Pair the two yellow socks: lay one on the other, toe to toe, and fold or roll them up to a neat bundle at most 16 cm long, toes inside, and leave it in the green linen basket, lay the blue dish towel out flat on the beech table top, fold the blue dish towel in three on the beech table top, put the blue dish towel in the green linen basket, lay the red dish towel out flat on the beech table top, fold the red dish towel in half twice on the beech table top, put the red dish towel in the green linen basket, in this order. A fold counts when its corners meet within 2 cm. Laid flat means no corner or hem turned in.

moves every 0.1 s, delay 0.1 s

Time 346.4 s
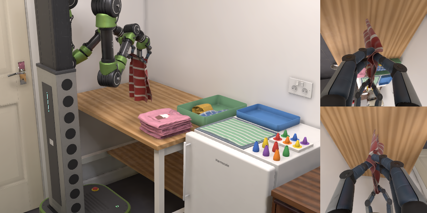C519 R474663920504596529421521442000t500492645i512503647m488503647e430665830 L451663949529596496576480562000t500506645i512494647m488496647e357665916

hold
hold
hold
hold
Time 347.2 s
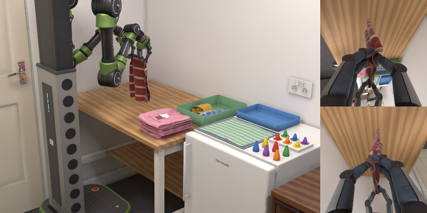C519 R474663920504596529421521442000t500492645i512503647m488503647e430665830 L451663949529596496576480562000t500506645i512494647m488496647e357665916

hold
hold
hold
hold
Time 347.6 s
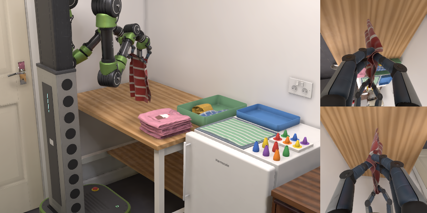C519 R474663920504596529421521442000t500492645i512503647m488503647e430665830 L451663949529596496576480562000t500506645i512494647m488496647e357665916

hold
hold
hold
hold
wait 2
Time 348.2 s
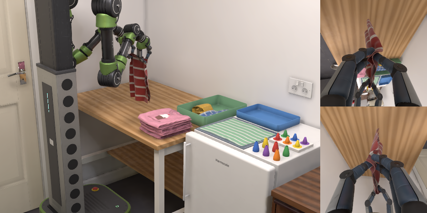C519 R474663920504596529421521442000t500492645i512503647m488503647e430665830 L451663949529596496576480562000t500506645i512494647m488496647e357665916

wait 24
R500500499 L499499499501500500500
L498499500
R500501498 L498499500501501500500
R500500497 L498499501
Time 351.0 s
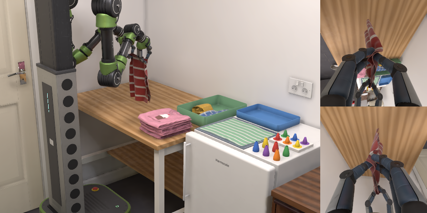C519 R474663919504596529421521442000t500492645i512503647m488503647e430665830 L451663949529596496576479561000t500506645i512494647m488496647e357665916

R501500497 L497499501
R501499497 L497499502
R501500497 L497500502
R501500496 L497500502
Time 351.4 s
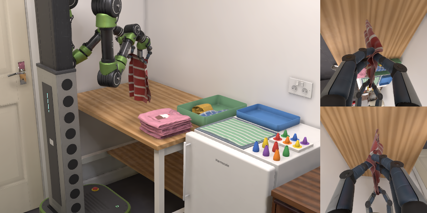C519 R475663919504596529421521442000t500492645i512503647m488503647e430665830 L451663950529596496577479561000t500506645i512494647m488496647e357665916

R499499499 L499499499
R499499500 L500499498
hold
hold
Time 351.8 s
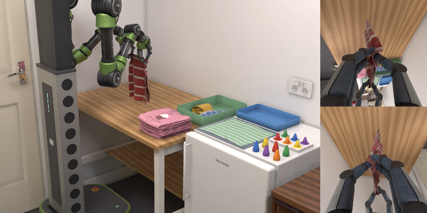C519 R475663919504596529421521442000t500492645i512503647m488503647e430665830 L451663950529596496577479561000t500506645i512494647m488496647e357665916

hold
hold
hold
B496500500
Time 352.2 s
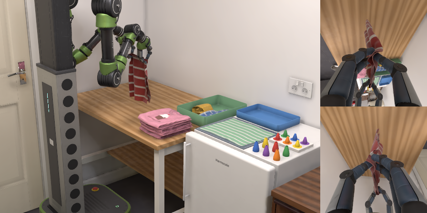C519 R475663919504596529421521442000t500492645i512503647m488503647e430665830 L451663950529596496577479561000t500506645i512494647m488496647e357665916

B486500500
B472500500
B460500499
B450500499
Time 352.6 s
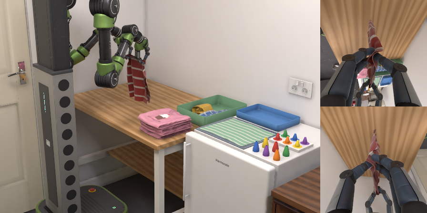C519 R467663913504596528421520442000t500492645i512503647m488503647e421665823 L443663944528596496577480561000t500506645i512494647m488496647e348664909

B443500499
B438500499
B437500499
B439500499
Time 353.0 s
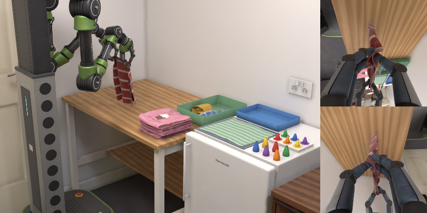C519 R445663896504596529421521443000t500492645i512503647m488503647e400665807 L421662927529596496577479561000t500506645i512494647m488496647e327664893

B443500499
B449500499
B458500499
B470500500
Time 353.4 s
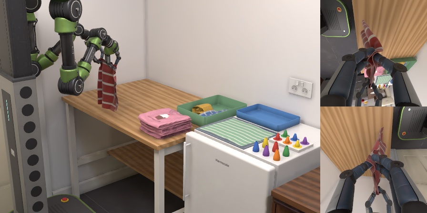C519 R427663882505596529421521443000t500492645i512503647m488503647e382665793 L403662913529596496577479560000t500506645i512494647m488496647e310665880

B483500500
hold
hold
hold
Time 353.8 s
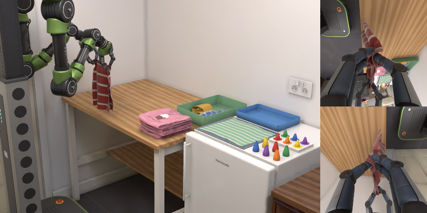C519 R424663880504596529421521443000t500492645i512503647m488503647e379665791 L401663910529596496577479560000t500506645i512494647m488496647e307665877

hold
hold
hold
hold
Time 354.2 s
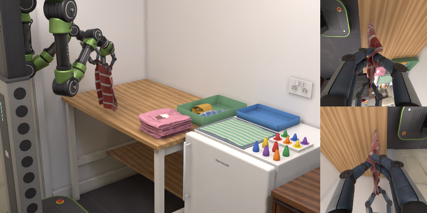C519 R424663879504596529421521443000t500492645i512503647m488503647e379665791 L400662910529596496577479560000t500506645i512494647m488496647e307664877

hold
hold
R500500500 L500500500
hold
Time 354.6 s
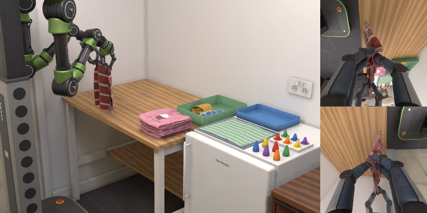C519 R425663880504596529421521443000t500492645i512503647m488503647e379665791 L401663911529596496577479560000t500506645i512494647m488496647e307665877

hold
hold
hold
hold
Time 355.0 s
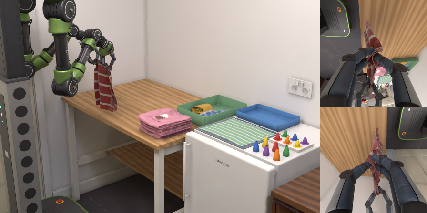C519 R424663880504596529421521443000t500492645i512503647m488503647e379665791 L401663910529596496577479560000t500506645i512494647m488496647e306664877

hold
hold
hold
hold
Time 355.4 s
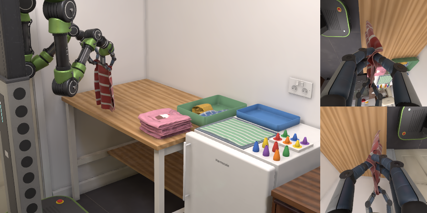C519 R424663880504596529421521443000t500492645i512503647m488503647e379665791 L401663911529596496577479560000t500506645i512494647m488496647e307665877

hold
hold
hold
hold
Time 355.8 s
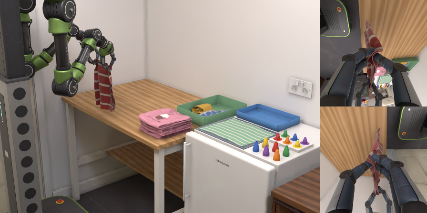C519 R424663880504596529421521443000t500492645i512503647m488503647e379665791 L401663911529596496577479560000t500506645i512494647m488496647e307665877

hold
R489502489495499506500 L489502490495501506500
R479505480491498512500 L479505480491501512500
R472507472487498517500 L472508473487502517500
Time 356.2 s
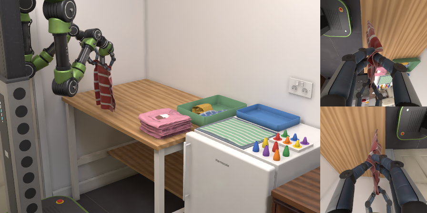C519 R422664877499597525420514441000t500492645i512503647m488503647e379665791 L398664908524597492578486561000t500506645i512494647m488496647e307665877

R471508470486497519500 L470509471486502519500
R474509474488498516500 L474509475488502516500
R479510480491498512500 L479510480490501512500
R485514486494499508500 L485514486494501508500
